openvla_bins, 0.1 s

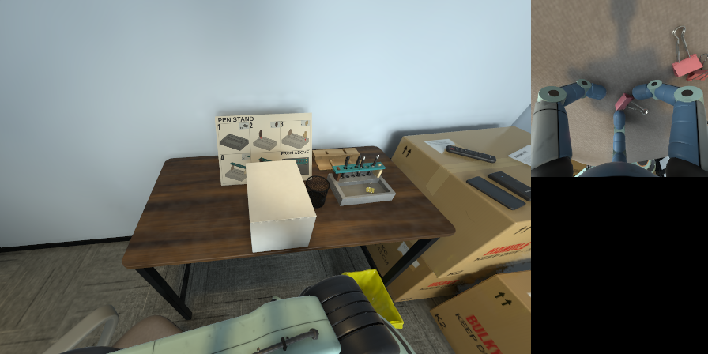R -369 748 536, 0 74 67, 8 -67 74, 41, tips 0 -29 132, 25 14 132, -25 14 132. Base. Head -58 42. Camera 1384, 0 -74 -67

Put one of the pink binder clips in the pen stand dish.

127 128 128 128 128 128 74 128 128 128 128 128 128 128 128 128 128 128 128 128 128
